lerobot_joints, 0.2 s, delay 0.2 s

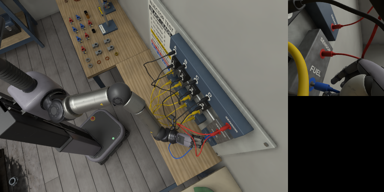R joints 118 35 -46 89 22 75 43, 383 -698 1053, 62 -74 -26, -20 -47 86, 10, tips 13 24 104, 12 55 105, 5 36 63, -8 34 55. Torso joints 777. Base. Camera 174 -617 1819, 24 31 -92, 66 -75 -8
{"j1.pos": 118.5, "j2.pos": 35.4, "j3.pos": -45.8, "j4.pos": 89.2, "j5.pos": 22.4, "j6.pos": 75.1, "j7.pos": 42.8, "grip.pos": 12, "thumb_x.pos": 12.6, "thumb_y.pos": 23.7, "thumb_z.pos": 104.0, "index_x.pos": 12.5, "index_y.pos": 55.3, "index_z.pos": 105.1, "middle_x.pos": 4.9, "middle_y.pos": 36.5, "middle_z.pos": 62.5, "ring_x.pos": -8.3, "ring_y.pos": 33.9, "ring_z.pos": 55.3, "t1.pos": 777.2, "forward.pos": 0.0, "left.pos": 0.0, "turn_left.pos": 0.0}

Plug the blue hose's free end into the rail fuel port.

{"j1.pos": 116.5, "j2.pos": 39.1, "j3.pos": -46.7, "j4.pos": 87.9, "j5.pos": 14.9, "j6.pos": 82.0, "j7.pos": 52.1, "grip.pos": 12, "thumb_x.pos": 12.8, "thumb_y.pos": 23.3, "thumb_z.pos": 104.1, "index_x.pos": 12.4, "index_y.pos": 54.5, "index_z.pos": 105.2, "middle_x.pos": 4.7, "middle_y.pos": 36.5, "middle_z.pos": 62.8, "ring_x.pos": -8.4, "ring_y.pos": 33.9, "ring_z.pos": 54.9, "t1.pos": 777.3, "forward.pos": -0.1, "left.pos": 0.1, "turn_left.pos": 0.0}
